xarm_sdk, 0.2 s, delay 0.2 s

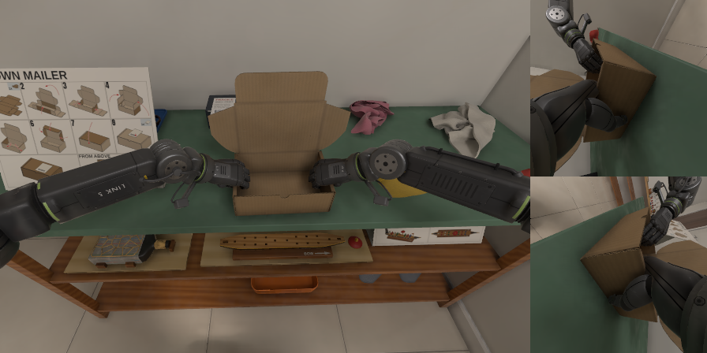R 562 -163 19, 50 1 -87, 1 100 3, 6, tips 11 28 105, 17 46 104, 4 46 105, -10 46 102, -22 47 92. L 559 61 26, 49 -8 -87, 3 100 -7, 8, tips 12 -34 104, 17 -58 104, 3 -51 106, -11 -53 102, -23 -53 92. Base. Head -2 45. Camera 134 -2 489, 70 -2 -71, -3 -100 0
right.set_servo_cartesian([561.5, -163.5, 19.3, 178.3, 29.8, 178.3])
right.set_gripper_position(59)
right.move_thumb(11.1, 27.5, 104.7)
right.move_index(17.2, 45.6, 103.8)
right.move_middle(3.8, 45.7, 104.7)
right.move_ring(-10.1, 46.5, 101.7)
right.move_little(-22.5, 47.0, 91.5)
left.set_servo_cartesian([559.3, 61.4, 25.6, -175.2, 29.1, -179.3])
left.set_gripper_position(85)
left.move_thumb(12.4, -33.6, 103.8)
left.move_index(17.4, -57.5, 104.4)
left.move_middle(3.2, -50.9, 106.2)
left.move_ring(-10.7, -52.8, 101.7)
left.move_little(-23.2, -53.2, 91.5)
base.move(0.0, 0.0, 0.0)
head.move(-1.7, 45.3)

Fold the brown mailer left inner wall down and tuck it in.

right.set_servo_cartesian([568.3, -169.4, 18.5, 177.7, 30.2, 177.7])
right.set_gripper_position(0)
right.move_thumb(13.1, 45.3, 98.7)
right.move_index(17.1, 43.7, 102.9)
right.move_middle(3.5, 42.4, 102.9)
right.move_ring(-10.4, 44.2, 100.3)
right.move_little(-22.4, 46.5, 91.4)
left.set_servo_cartesian([569.4, 53.2, 22.9, -175.1, 29.6, -179.7])
left.set_gripper_position(0)
left.move_thumb(13.3, -45.5, 99.4)
left.move_index(17.4, -57.7, 104.2)
left.move_middle(3.2, -43.9, 103.2)
left.move_ring(-10.7, -52.2, 101.6)
left.move_little(-23.1, -53.0, 91.5)
base.move(0.1, 0.0, 0.0)
head.move(-1.6, 45.3)
